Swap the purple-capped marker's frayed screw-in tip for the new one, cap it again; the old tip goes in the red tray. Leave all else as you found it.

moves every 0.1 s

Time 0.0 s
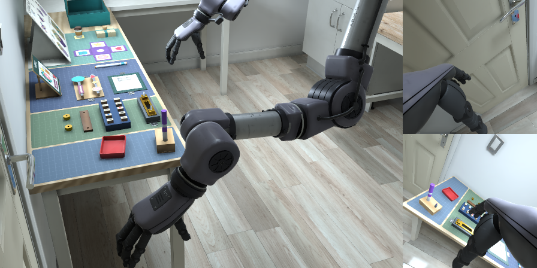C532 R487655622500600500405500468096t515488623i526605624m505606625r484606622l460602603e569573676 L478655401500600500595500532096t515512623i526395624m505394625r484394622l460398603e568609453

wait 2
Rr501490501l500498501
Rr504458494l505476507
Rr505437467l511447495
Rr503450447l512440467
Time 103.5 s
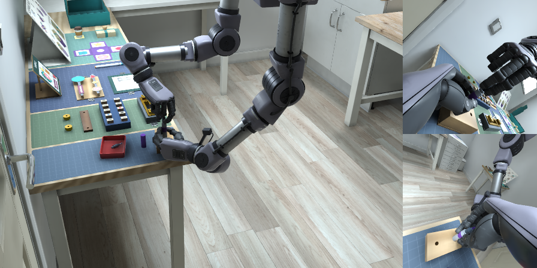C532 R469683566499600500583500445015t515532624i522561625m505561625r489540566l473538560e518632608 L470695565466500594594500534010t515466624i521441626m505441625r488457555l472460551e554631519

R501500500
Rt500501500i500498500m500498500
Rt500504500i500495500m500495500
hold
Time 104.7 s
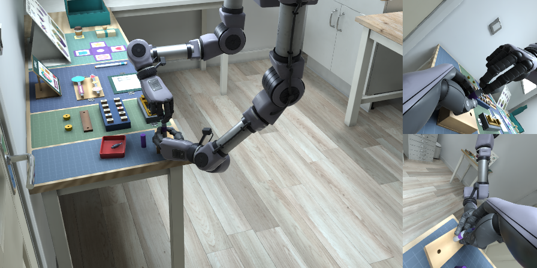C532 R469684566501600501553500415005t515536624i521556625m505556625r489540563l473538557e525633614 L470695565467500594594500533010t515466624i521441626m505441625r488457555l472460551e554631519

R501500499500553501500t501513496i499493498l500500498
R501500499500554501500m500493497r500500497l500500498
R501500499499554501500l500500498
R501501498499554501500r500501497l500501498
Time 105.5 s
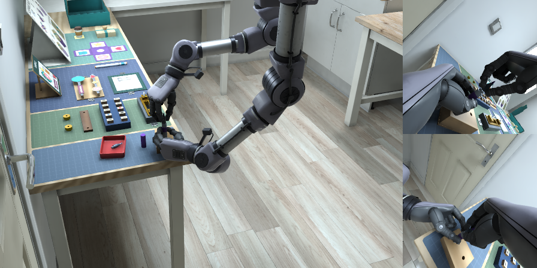C532 R470684565501600499423500436004t515537624i521555625m505556625r488541557l473539552e560626614 L470695565467500594594500533010t515466624i521441626m505441625r488457555l472460551e554631519

R499500501501502501500
hold
hold
Rt501510497i500495498m500495498r500501499l500501500
R500500500500499500500t500503499i500498499m500498499r500501500
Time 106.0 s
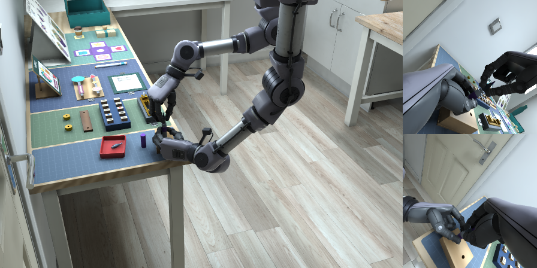C532 R470683566500600500422500437004t515537624i521556625m505556625r488543556l472540551e561625613 L470695565467500594594500533010t515466624i521441626m505441625r488457555l472460551e554631519

R500500500500496500500t500499500i500501500m500501500r500499500l500499500
R500500500500491500500r500499501l500499500
R500500500500476500500i500501500m500501500
R500500501500460500500t500499500i500501500m500501500
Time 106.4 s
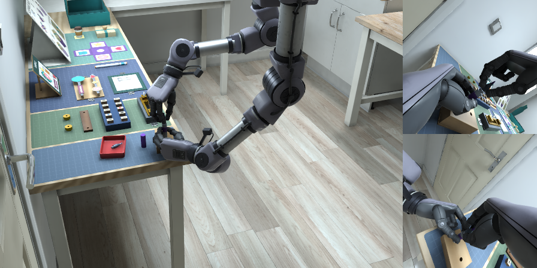C532 R470683565500600500434500425008t515535624i521557625m505557625r488542557l472539551e557627616 L470695565466500594594500534010t515466624i521441626m505441625r488457555l472460551e554631519

R499500502500452500500t500497500i500503500m500503500
R500500502500450500500i500503500m500504500
R500500501499450500500i500503500r500500501l500500501
R499500501499450499500r500499504l500499504
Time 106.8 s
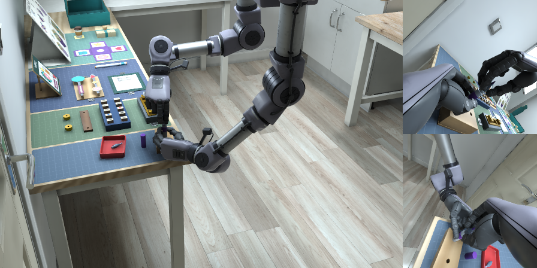C532 R470684566499600500508500400014t515532624i522561625m505561625r488542557l473539552e540631620 L470695565466500594594500534010t515466624i521441626m505441625r488457555l472460551e554631519

R498500501500449499500r500499505l500498505
R499499500500449499500r500499506l500499505
R500499500500451499500r500499505l500500504
R499499500500454499500l500500503 L500501500
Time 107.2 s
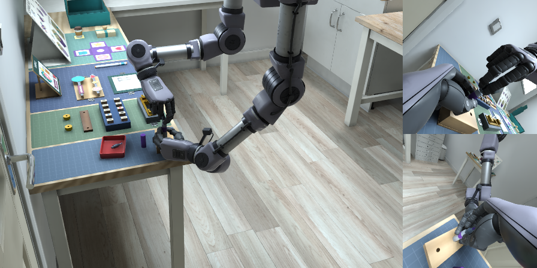C532 R470684567499600499572500431015t515532624i522561625m505562625r489540565l473538558e523633612 L470695565466500594594500534010t515466624i521441626m505441625r488457555l472460551e554631519

R499499500500470499500r500500502l500500502
R500499499501489499500 Lt503474489m500512493
hold
R500500500
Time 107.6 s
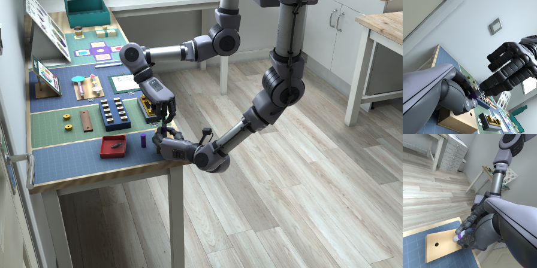C532 R469683566500600500584500445015t515532624i522561625m505562625r489540566l473538559e518632607 L470695565466500594594500534010t515466624i521441626m505441624r488457555l472460551e553631519

Rt500501500i500498500m500498500
Rt500504500i499495500m500495500
R500501500500501500500i499495500m500495500
Rt500504500i499494500m500495500
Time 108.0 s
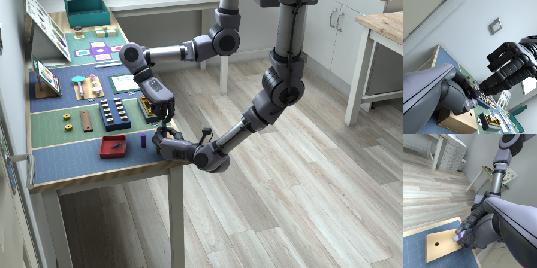C532 R469683566500600500583500445008t515535624i521557626m505558626r489540566l473538559e518632608 L470695565466500594594500534010t515466624i521441626m505441624r488457555l472460551e553631519

R500500500500501500500t500504500m500500499
R500500500t501502499i500498499m500498499
R500501500500504500500t501508498i500496498m500495498r500500498l500500499
R500501500500517500500t501509497i500495498m500494498r500500497l500500497
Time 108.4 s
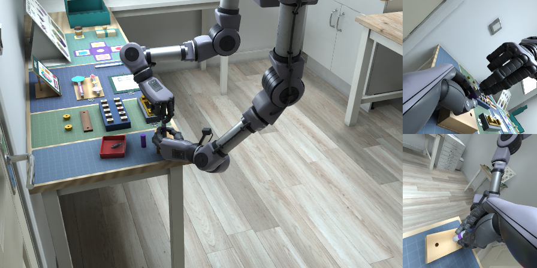C532 R469684566500600500580500440005t515536624i521556626m505557626r489540565l473538559e518632608 L470695565466500594594500534010t515466624i521441626m505441624r488457555l472460551e553631519

R501500500500532500500
R502500500500545500500t501510497i499494498m500494497r500500497l500500498
R502501499500551500500t501511496i499493497m500493497r500500497l500500498
R501500499500553500500t501512496i499492497m500492497l500500498
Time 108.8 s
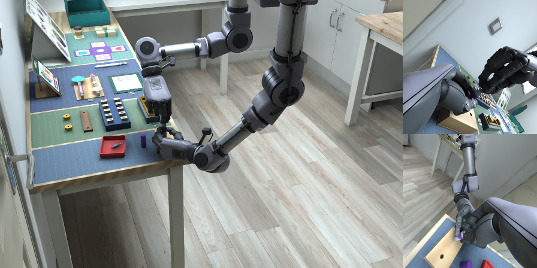C532 R470684566501600501536500407004t515537624i521555625m505557625r489540561l473538556e529633617 L470695565467500594594500533010t515466624i521441626m505441624r488457555l472460551e553631519

R501500499500553501500t501513496r500500497l500500498
R501500499500555501500l500501498
R501500498500555501500t501513495r500501497l500501498
R500501498500554501500l500501498
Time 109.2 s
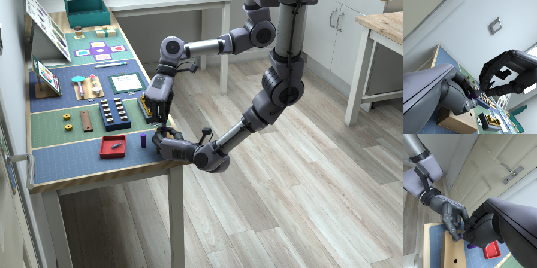C532 R470684566501600501459501409004t515537624i521555625m505556626r488541558l473539553e549629620 L470695565467500594594500533010t515466624i521441626m505441624r488457555l472460551e553631519

R500500498500550501500
R500500499500532502500r500501499l500501499
hold
R500500501500502501500t501511496i500495498m500494497r500501499l500501499
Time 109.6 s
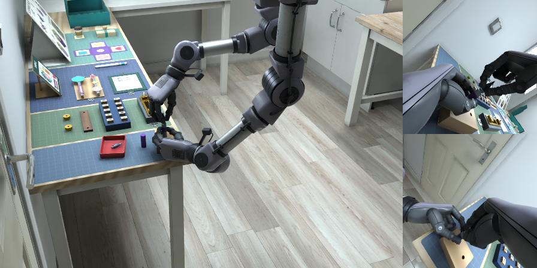C532 R469684565500600500422500437004t515537624i521554625m505556626r488542556l472540551e561625613 L470695565467500594594500533010t515466624i521441626m505441624r488457555l472460551e553631519

R500500500t501509497i500496498m500495497r500501499
Rt501507498i500497499m500496498 Lm500511495
Rt500503500i500499500m500499500
R500500500500499500500t499500500i500500501m500500501r500499501l500500501
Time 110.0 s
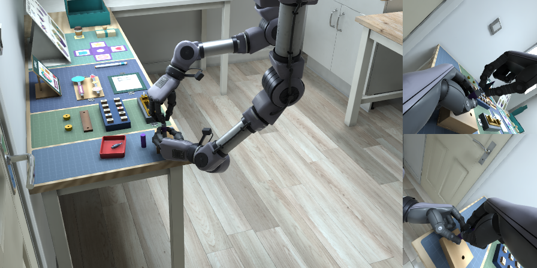C532 R470684565500600500422500437006t515536624i521555626m505557626r488543556l472540551e561625613 L470695565467500594594500533010t515466624i521441626m505441624r488457555l472460551e553631519

R500500500500496500500t500499500i500501500
R500501500500491500500m500501499
R500501501500476500500t500499499i500501499m500501499
R501500501500460499500t500498499i500503499m500504499
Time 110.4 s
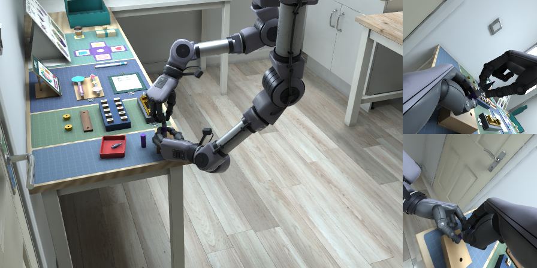C532 R470684565500600500434500425008t515534624i521556625m505558625r488542557l472540552e557627616 L470695565466500594594500534010t515466624i521441626m505441624r488457555l472460551e553631519

R500500502500452499500t500497500i500504500
R499500501500451500500
R499500501500451500500t500499500i500503500m500502500r500499504l500498503
R499499501500450499500t500501500i500502500m500501500r500499505l501498505
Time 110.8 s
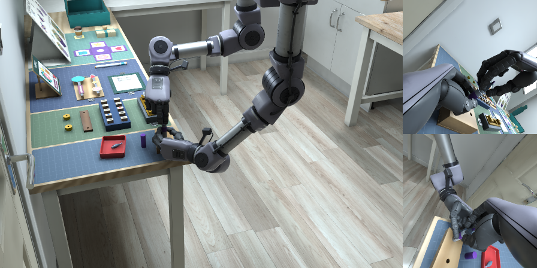C532 R470684566499600501508501400015t515532624i522561625m505562625r488541559l473539553e540631620 L470695565466500594594500534010t515466624i521441626m505441624r488457555l472460551e553631519

R499499502500449499500r500499506l500498506
R499499501500451499500r500499505
R499500500500450499500r500499504l500500503
R499499500500454499500
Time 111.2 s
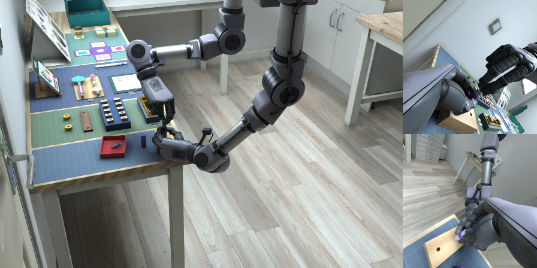C532 R469684566499600500572501431014t515533624i522562625m505562625r489540565l473538559e523633612 L470695565466500594594500534010t515466624i521441626m505441624r488457555l472460551e553631519

R499499500500470498500t500499500
hold
R501500500501498499500
hold
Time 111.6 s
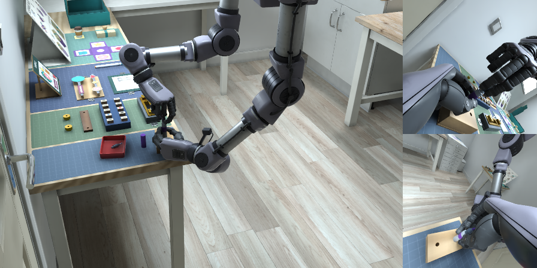C532 R469684566500600500583500445015t515532624i522562625m505562625r489540565l473538559e518632608 L470695565466500594594500534010t515466624i521441626m505441624r488457555l472460551e553631519

hold
Ri500499500m500499500r500500501
R500500500500501501500t500504500i500496500m500495500
hold
R500500500500501500500i500496500m500495500
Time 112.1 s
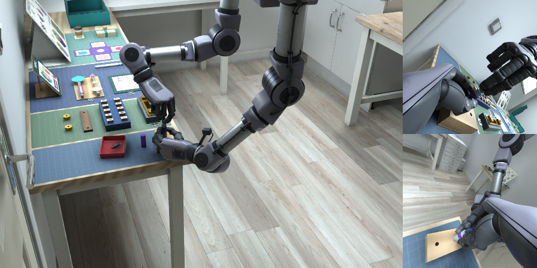C532 R469684566499600500583501444009t515534624i521559625m505559625r489540566l473538559e518632607 L470695565467500594594500533010t515466624i521441626m505441624r488457555l472460551e553631519

R500500500500501500500t500503500i500496500m500500499
R500500500500504500500t500501501i500495500m500501500
R501500500500517500500t501501499i500499499m500498499
R501501500500532500500t501507497i500497498m500495498r500501498l500500498
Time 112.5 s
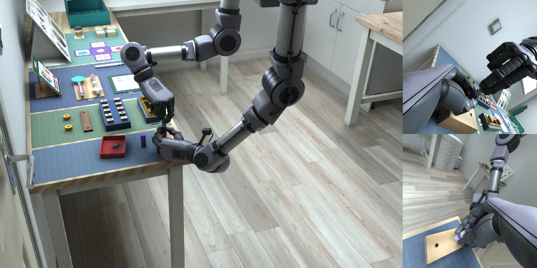C532 R469683566500600500580500440008t515535625i521556626m505559625r489540566l473538559e520633609 L470695565466500594594500534010t515466624i521441626m505441624r488457555l472460551e553631519

R501501500500544500500t501510496i500496498m500493498r500500497
R501500499500551501500t501511497r500500497l500500497
R501500499500553501500t501511497i500495498m500494498r500500497
R502500499499554501500t501512496i500494498m500494497r500500497l500500498
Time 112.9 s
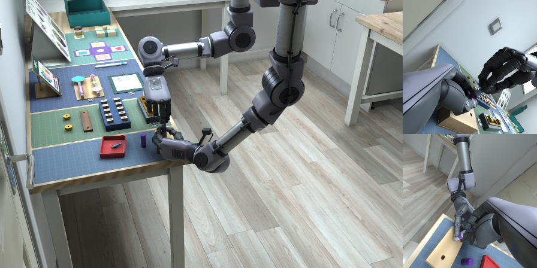C532 R469684566500600501527501404005t515537624i521556625m505557625r489540563l473538557e534632619 L470695565467500594594500533010t515466624i521441626m505441624r488457555l472460551e553631519

R501500498499554501500t501511496r500500497l500500498
R501501498500553501500r500500497l500500498
R500500498500554501500r500501497l500501498 L501501499499499500500
R500500498500550501500
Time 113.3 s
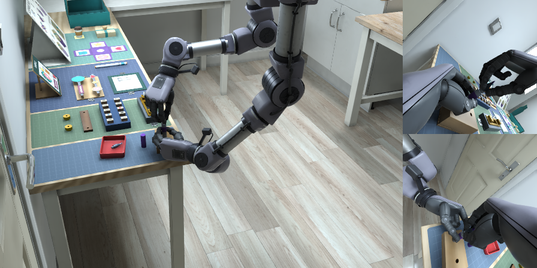C532 R470684565501600501451501413004t515537623i521555625m505556625r489540559l473538554e554628617 L470695565467500594594500533010t515466624i521441626m505441624r488457555l472460551e554631519

R500500499500532501500r500501498l500501498 L501501500
R500500500500513501500
R499500501
Ri500495498r500501499l500501499
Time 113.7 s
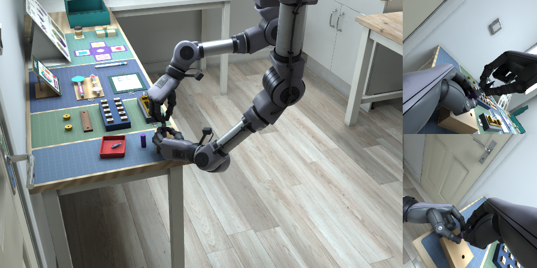C532 R470684565500600500422500438004t515537623i521555625m505556625r488541557l473539552e561625612 L470695565466500594594500534010t515466624i521441626m505441625r488457555l472460551e554631519

Rt500509497i500496498m500495498
R500500500500499500500t500503499i500499499m500498499 Lt502475490i499516493
Rt500499500i500501500m500501500r500499501l500499501
R500500500500496500500
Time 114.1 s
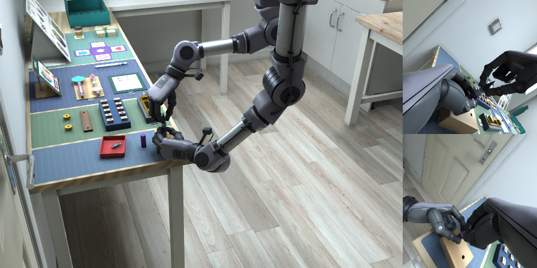C532 R470684565500600500422500437006t515536624i521556625m505557625r488542556l472540552e561625612 L470695565466500594594500534010t515466624i521441625m505441625r488457555l472460551e554631519

R500500500500491500500t500499500i500501500m500501500
R500500501500476500500i500501500m500501500
R500500501500460500500t500498500i500502500m500502500
R499500502500452500500
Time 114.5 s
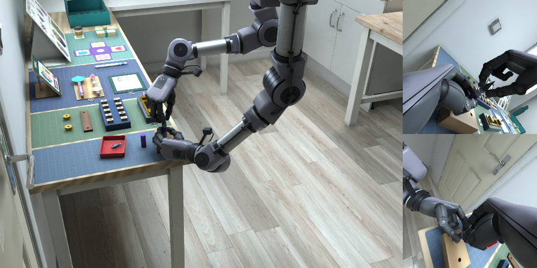C532 R470684565500600501447501415009t515534624i521558625m505559625r488541557l473539552e553628618 L470695565466500594594500534010t515466624i521441625m505441625r488457555l472460551e554631519

R499500502500450500500
R500500501499450499500i500502500m500502500r500499502l500500502
R500500501499449499500r500499503l500499503
R499500501500450499500r500499504l500499503
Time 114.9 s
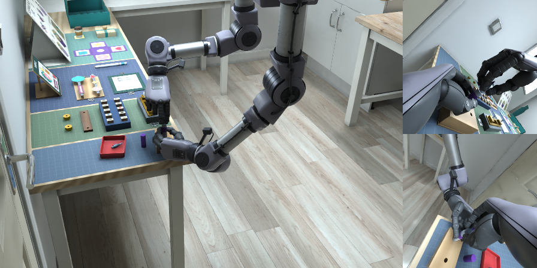C532 R470684566499600500509500400012t515533624i522560625m505560625r488541558l473539554e535632619 L470695565466500594594500534010t515466624i521441625m505441625r488457555l472460551e554631519

R499499501500451499500i500501500r500500505l500499503
R499499500500450499500r500500504l500500503
R499499500500454499500t500499501i500501501r500500504l500500503
R499499500500471499500
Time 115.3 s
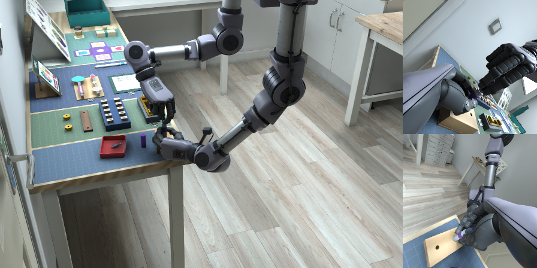C532 R469684566499600499573501431013t515533624i522561625m505561625r489540564l473538558e520633609 L470695565466500594594500534010t515466624i521441625m505441624r488457555l472460551e554631519

R500500500501488499500
R501501501501498499500
hold
hold
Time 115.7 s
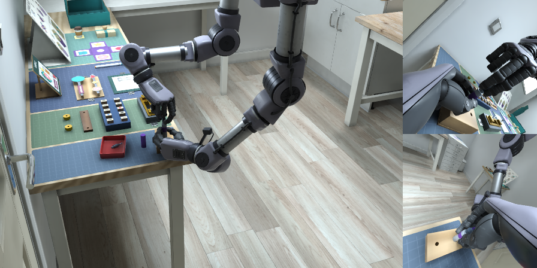C532 R469684566500600500584500445015t515532625i522562626m505561625r489540566l473538559e518632608 L470695565466500594594500534010t515466624i521441625m505441624r488457555l472460551e554631519

R500499500t500503500i500497500m500499500
Rt500506500i499494500m500495500
R500499500500501500500t500506500i499494500
R500499500t500506500i499493500m500498500
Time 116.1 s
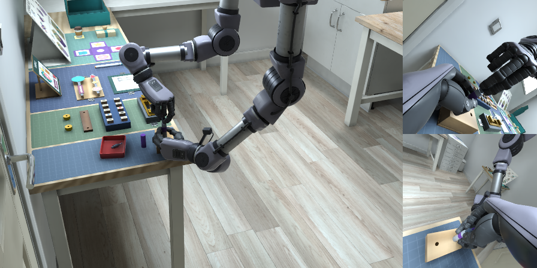C532 R469683566500600500583500445007t515536625i521558626m505559626r489540566l473538559e518632608 L470695565466500594594500534010t515466624i521441625m505441625r488457555l472460551e554631519

R500499500501501500500t500504499i500496499m500498499
R500500500501501500500t501513495i499492497m500494497r500500498l500500499
R500500500500501500500t502518492i499490495m500491495r500500497l500500497
R500499500500502500500t502517493m500491496
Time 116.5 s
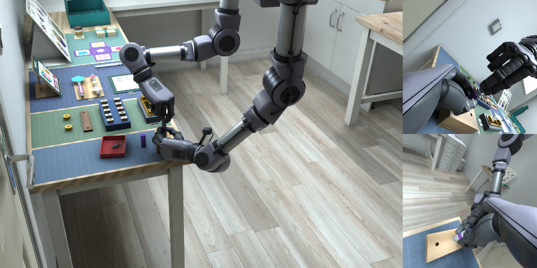C532 R469683566500600500583500444004t515538624i521556626m505558625r489540564l473538558e518632608 L470695565466500594594500534010t515466624i521441625m505441625r488457555l472460551e554631519

R500499500500506500500t502517494i499489496m500490496r500500497l500500498
R500499500500510500500r500500497l500500498
R501499500500518500500l500500498
R501499499500525500500i499490496m500491496r500500497l500500498
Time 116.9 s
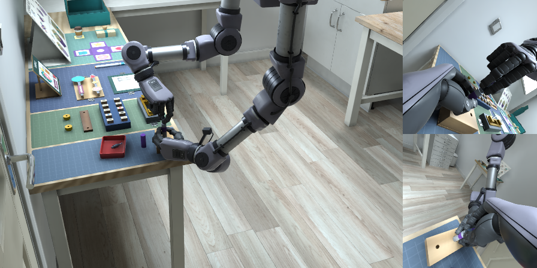C532 R469683566500600501576500435003t515538624i521555626m505558625r489540561l473538555e521633610 L470695565466500594594500534010t515466624i521441625m505441625r488457555l472460551e554631519

R501499499500531500500t503519493m500491496l500501498
R500499500500534501500t503518493r500501497l500501498
R501500499499535501500t503519493l500501498
R501500499499535501500t503521492i499489496m500489495
